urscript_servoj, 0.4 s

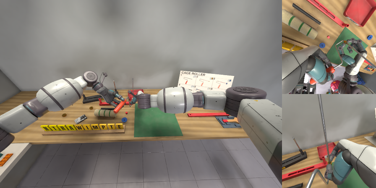R joints 99 38 -97 108 -161 64 -41, 799 -19 916, 37 52 -77, 82 -57 2, 4, tips 24 39 133, 27 72 136, 8 55 85. L joints 89 41 -67 86 119 -86 99, 681 55 1017, -52 -85 -9, -4 -8 100, 21, tips 22 -36 153, 31 -77 154, 6 -78 154. Torso joints 475. Base. Camera 204 -11 1449, 78 -10 -62, -13 -99 0
servoj([1.7219, 0.6674, -1.6988, 1.8772, -2.8069, 1.1209, -0.7218]) # right
rq_move(246) # right
set_thumb([0.024, 0.039, 0.133]) # right
set_index([0.027, 0.072, 0.136]) # right
set_middle([0.008, 0.055, 0.085]) # right
servoj([1.5508, 0.7233, -1.1777, 1.4989, 2.0724, -1.5079, 1.7291]) # left
rq_move(211) # left
set_thumb([0.022, -0.036, 0.153]) # left
set_index([0.031, -0.077, 0.154]) # left
set_middle([0.006, -0.078, 0.154]) # left
set_torso([0.475])
set_base([0.000, 0.000, 0.0000])

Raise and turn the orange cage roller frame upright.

servoj([1.7191, 0.6671, -1.6994, 1.8780, -2.8112, 1.1221, -0.7197]) # right
rq_move(243) # right
set_thumb([0.025, 0.038, 0.133]) # right
set_index([0.027, 0.073, 0.136]) # right
set_middle([0.008, 0.055, 0.084]) # right
servoj([1.5508, 0.7243, -1.1773, 1.5007, 2.0722, -1.5066, 1.7303]) # left
rq_move(242) # left
set_thumb([0.025, -0.067, 0.142]) # left
set_index([0.029, -0.056, 0.146]) # left
set_middle([0.006, -0.065, 0.149]) # left
